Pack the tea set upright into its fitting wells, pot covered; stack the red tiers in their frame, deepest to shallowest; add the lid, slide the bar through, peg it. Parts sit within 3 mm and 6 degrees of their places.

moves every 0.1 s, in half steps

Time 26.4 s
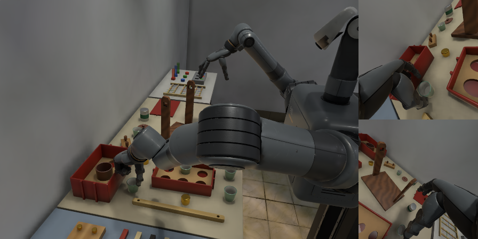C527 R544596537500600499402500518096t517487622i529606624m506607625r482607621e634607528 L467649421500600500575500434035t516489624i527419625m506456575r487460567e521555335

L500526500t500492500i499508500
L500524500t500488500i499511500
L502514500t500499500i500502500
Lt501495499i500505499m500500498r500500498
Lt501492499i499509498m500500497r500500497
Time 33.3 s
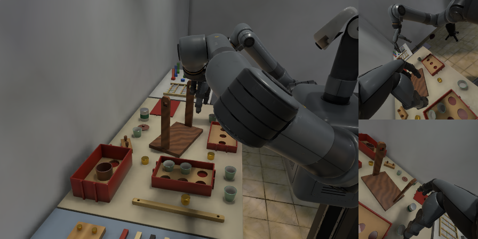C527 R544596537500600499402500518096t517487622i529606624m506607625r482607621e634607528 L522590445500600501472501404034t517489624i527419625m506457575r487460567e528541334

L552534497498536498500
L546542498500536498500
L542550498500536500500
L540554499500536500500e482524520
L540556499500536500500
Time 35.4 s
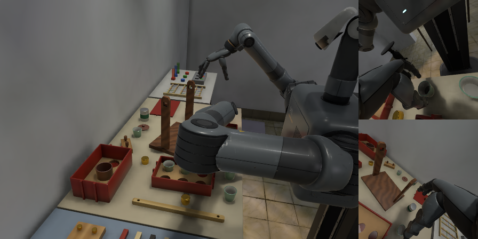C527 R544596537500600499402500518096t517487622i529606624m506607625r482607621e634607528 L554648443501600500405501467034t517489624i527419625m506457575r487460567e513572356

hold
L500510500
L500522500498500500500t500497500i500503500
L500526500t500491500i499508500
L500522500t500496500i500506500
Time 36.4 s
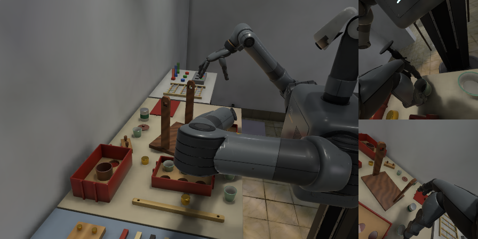C527 R544596537500600499402500518096t517487622i529606624m506607625r482607621e634607528 L554653443501600499405500467023t517482624i526428625m506456575r487460567e513575357

Lt500498500i500502500r500500499
Lt501494499i500506499m500500498r500500498
Lt501490498i499510497m500500497r500500497
L500498500m500500497r500500497
L500484500t501489498i499511497m500500497r500500497e502486498
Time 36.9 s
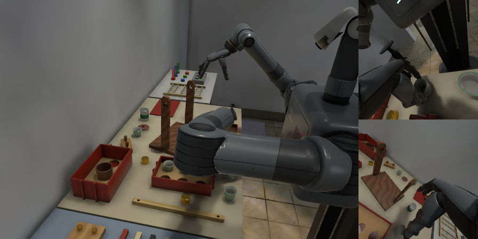C527 R544596537500600499402500518096t517487622i529606624m506607625r482607621e634607528 L554653443501600499405500467021t516481623i526429624m506456572r487460564e513575357

L496468498t502489498i499511498m500500497r500500497e501482494
L484448495m500500497r500500497e503476484
L469434491m500500497r500500497e504474474
L442446483e503488468
L418466477m500500497r500499497e503496464
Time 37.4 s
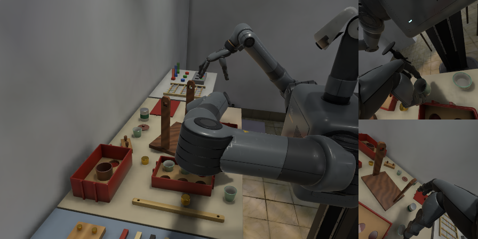C527 R544596537500600499402500518096t517487622i529606624m506607625r482607621e634607528 L544639441500600500405500467021t515480623i526429625m506456568r487460560e514570351

L407486474e501506470
L405496474t503489499m500500497r500499498e500512480
L405500472e501510484
L405502472m500499498r500499499e499510492
L414514475e498512500
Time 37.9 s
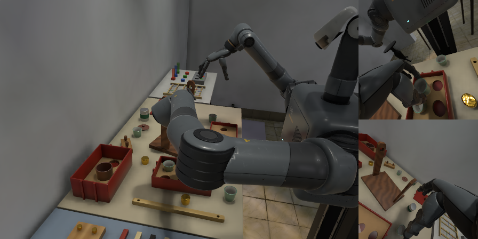C527 R544596537500600499402500518096t517487622i529606624m506607625r482607621e634607528 L518639433501600500405501467021t516480624i526429625m506456564r487458557e514572345

L430526480
L459532490500502502500
L486530495
L498520498
hold
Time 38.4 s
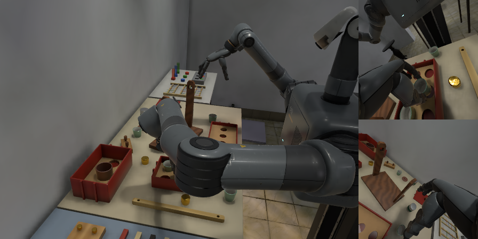C527 R544596537500600499402500518096t517487622i529606624m506607625r482607621e634607528 L510646431500600500405500468022t516480624i526429625m506455564r487458557e514577346

hold
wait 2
L498508500
L498516498
L498520498500500498500
L500522500
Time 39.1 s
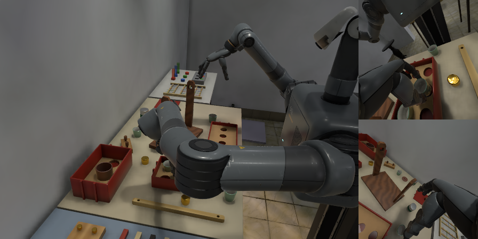C527 R544596537500600499402500518096t517487622i529606624m506607625r482607621e634607528 L510648431501600500405501468022t516480624i526429625m506455564r487458557e513578346

L500522500
L500520500
L502512500
hold
hold
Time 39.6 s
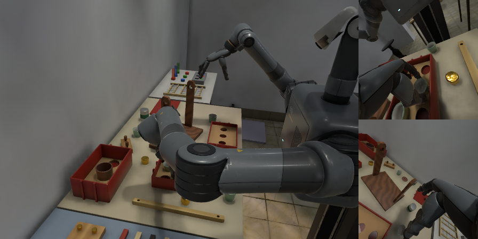C527 R544596537500600499402500518096t517487622i529606624m506607625r482607621e634607528 L510652431501600500405501468022t516480624i526429625m506455564r487458557e513581347

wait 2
Lt501494499i499506499
L500498500t499500500i500501500
Lt500501500i500499500
Lt500502500i500498500
Lt501502500i500498500
Lt500503500i500497500
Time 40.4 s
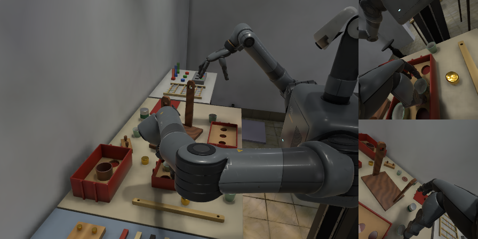C527 R544596537500600499402500518096t517487622i529606624m506607625r482607621e634607528 L510652431501600500405501468025t516483624i526426625m506455564r487458557e513581347

Lt500503500
R500496500 Lt500502500i500498500m500501505r500501504
R500484500 Lt501500500m500502507r500501505
R500468500 Li500499500m500501508r500501505
R500446498 Lm500500506r500501505
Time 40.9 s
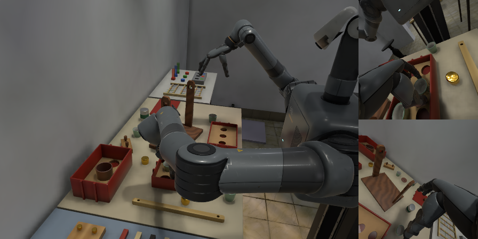C527 R544591537500600499402500518096t517487622i529606624m506607625r482607621e633605529 L510652431501600500405501468028t516485624i526424625m506457571r487459562e513581347

R502432498 Lm500499504r500501505
R502440498
R500460500
R500480502 Lm500500501
hold
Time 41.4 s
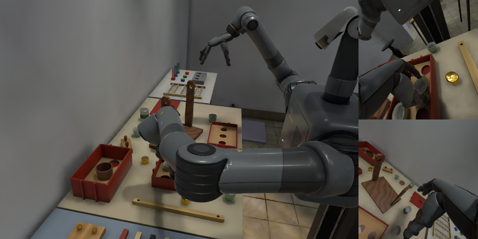C527 R544579537500600499402500518096t517487622i529606623m506607625r482607621e629597532 L510652431501600500405501468028t517485624i526423625m506456575r487460566e513581347

R500498500
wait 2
R498500498
R494500495500498500500
R487500489500496500500
R481502484500494500500e486498503
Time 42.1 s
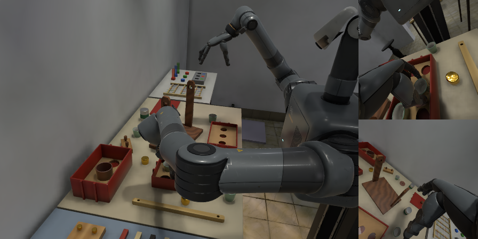C527 R543579536500600499401500517096t517487622i529606623m506607625r482607621e628596533 L510652431501600500405501468028t517485624i526423625m506456575r487460566e513581347

R474502480500492500500e478498504
R468500475502490500500e474494506
R463500469502490500500e472490506 Le502496502
R459498463502488500500e466486507
R456498460502486500500e468486507
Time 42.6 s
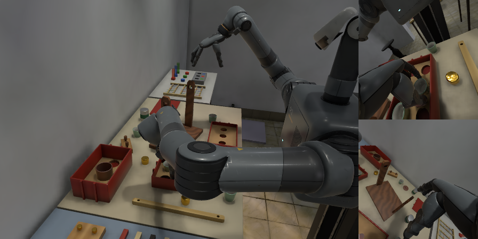C527 R534579529501600501400501509096t517487622i529606623m506607625r482607621e621593534 L510652431501600500405501468028t517485624i526423625m506456575r487460566e513580347

R454500456504486500500e462482505
R454498454504488498500e464480505
R456496452504488500500e464472503
R458498451506486499500e464474503
R460498453508488497500e464468499
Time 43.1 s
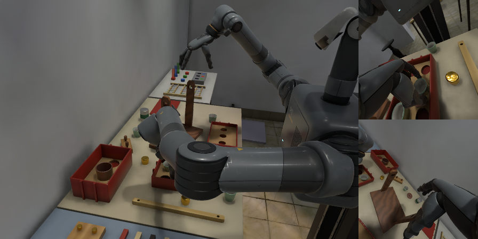C527 R521579516503600506400503494096t517487622i529606623m506607625r482607621e611586536 L510652431501600500405501468028t517485624i526423625m506456575r487460566e513580347

R462498455508490497500e468462499
R466498461508492499500e478464498
R469496467508494499500e480460496
R473496472508496499500e486460495
R476494480508498499500e489456493
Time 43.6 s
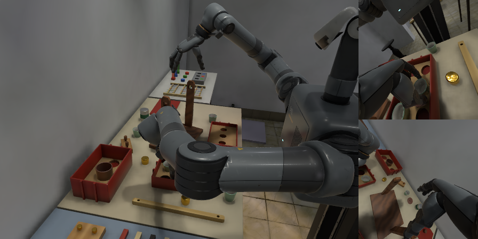C527 R512578507505599514401507488096t517487622i529606623m506607625r482607621e604574535 L510652431501600500405501468028t517485624i526423625m506456575r487460566e513580347

R481496490508500499500e495458492
R486496497506504499500e503458492
R489496507506506499500e511458491
R493494515504508502500e517462490
R498492520502510504500e523464490
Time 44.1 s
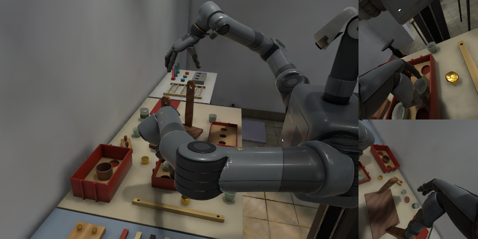C527 R508577506507598521401509493096t517487622i529606623m506607625r482607621e605563532 L510652431501600500405501468028t517485624i526423625m506456575r487460566e513580347

R502494526500510502500e525472492
R505494530498510502500e525476492
R505496532496512504500e528484494
R509496533496512504500e530488493
R511500533494512505500e528492496
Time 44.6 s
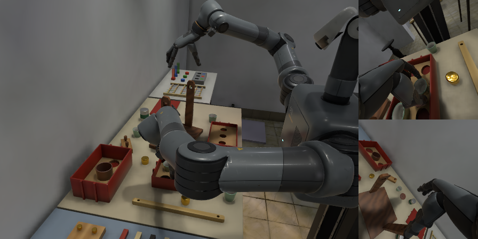C527 R509576515507598518400506503096t517487622i529606623m506607625r482607621e612557530 L510652431501600500405501468028t517485624i526423625m506456575r487460566e513580347

R511500531492512505500
R511504529492510505500
R510504527492508505500
R510506523490508503500e520504500
R510506519490508503500e516508501
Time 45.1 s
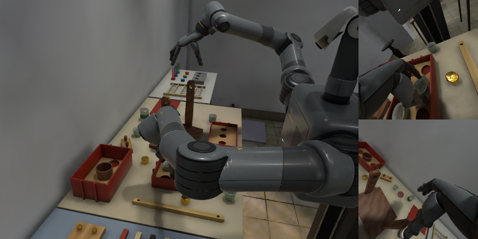C527 R511576522504599511401503512096t517487622i529606623m506607625r482607621e619557529 L510652431501600500405501468028t517485624i526423625m506456575r487460566e513580347

R508504517492506505500e516510501
R507510515492506505500e514512501
R505508512492506503500e512512501
R505506508492504503500
R503506506
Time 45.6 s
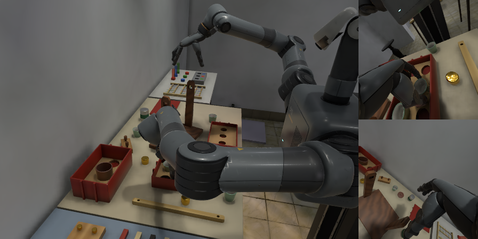C527 R513578526501600502402500518096t517487622i529606623m506607625r482607621e622560529 L510652431501600500405501468028t517485624i526423625m506456575r487460566e513580347

R503504506496502500500
R502502504
hold
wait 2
Rm500497500
Rm500480498r501487502
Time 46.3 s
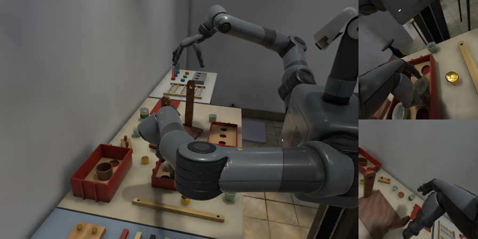C527 R514579526500600500402500519096t517487622i529606623m506606625r482607621e623560529 L510652431501600500405501468028t517485624i526423625m506456575r487460566e513580347

Rm500453484r503461495
Ri500499500m500444461r505439469
Rm500460455r504449451
Rm500484467r501474457
hold
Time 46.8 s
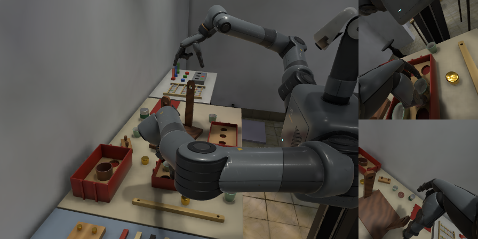C527 R514579526500600500402500519071t517487622i529605624m506544579r487540578e623560529 L510652431501600500405501468028t517485624i526423625m506456575r487460566e513580347

Rr500498492
Rt500501500i500497501r500501494
R497506510500496500500t500506502i499488502 L500488500
R494514525500490500500t500512502i498484501 L500472498
R490526549500482500500t500514501i499487500 L497456492500494500500
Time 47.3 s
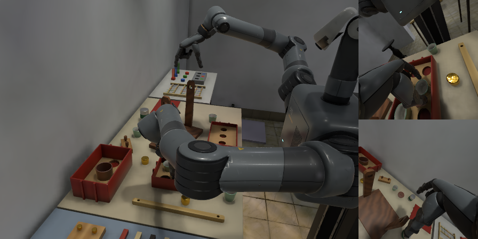C527 R513581529500600500401500515060t517493624i528594625m506544575r487540567e623560529 L510649431501600500405501468028t517485624i526423625m506456575r487460566e513579346

R486538569500476500500t500511500i499490500 L494444480500488500500
R489550581500470500500t500509499 L489446463500480500500e514462449
R495558585500466502500t500505500i500495500 L485456447500470500500
R507566580500464502500t500506500i500497500 L485464439500466500500
R520574571500464500500t500502500i500499500 L484466437500466500500
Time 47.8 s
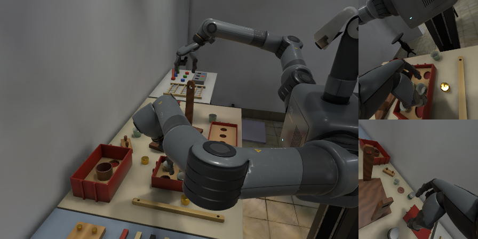C527 R511595550500600499401500486040t517507624i527583625m506544575r487540567e619560530 L507636420500600500415500448028t517485624i526423625m506456575r487460566e518570331

R533578559500466500500t500509500i499493500m500500498r500500499 L482466437500464498500
R545582550500466500500t500501500i500499500m500499500r500499500 L482466437500464498500e542474432
R555582537502466500500t500503500i500495499m500499500r500499500 L484466437500466500500e545474438
R562582523502464500500t499499500i500503500m500500501 L485464439498466500500e549478440
R569578506500464502500 L485464439500464500500e551478445
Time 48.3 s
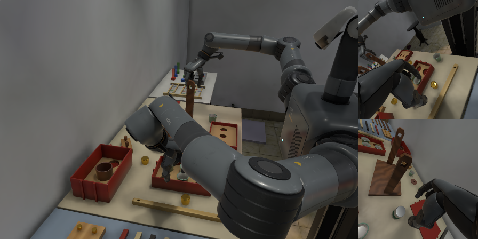C527 R524618563500600500411500454033t517512624i526578625m506543575r487540567e619561531 L502627402500600500437500422028t517485624i526423625m506456575r487460566e530564312

R573574490500464500500t500499500r500501500 L482464437500464500500
R578566475500466500500i500501500e542518494 L482466437500466498500
R579560463500466500500e549522492 L482466437500466498500
R569562462500470500500 L484466437498464500500
R560570469500476498500 L484466437498464500500
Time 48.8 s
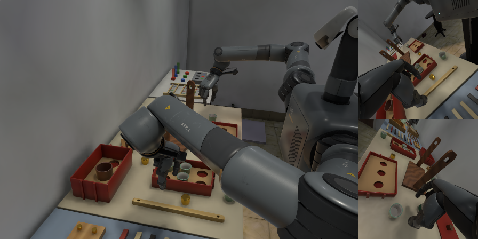C527 R545637556499600500430499429035t517511624i527582625m506544575r487541567e630565529 L497617385500600500467500405028t517485624i526423625m506456575r487460566e546559299

R536564479498484498500 L483466439500466500500
R515548491 L481464439500466500500
R504528498 L483464439500464500500
R500510500 L482466437500464500500
L484466437500466500500
